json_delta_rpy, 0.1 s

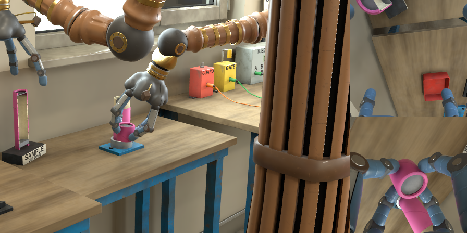R 469 80 102, 33 28 -90, 94 -13 31, 48, tips 0 -33 178, 34 0 177, 0 34 178, -34 0 178. L 644 367 261, 0 0 -100, -76 -65 0, 195, tips 0 110 179, 110 0 179, 0 -110 179, -110 0 179. Camera -713 1160 602, 65 -71 -28, -73 -68 3

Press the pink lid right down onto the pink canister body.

{"right": {"position": {"x": 7.1, "y": -5.2, "z": 20.1}, "rotation": {"roll": -0.1, "pitch": 0.3, "yaw": -0.9}, "grip": 0.17}}
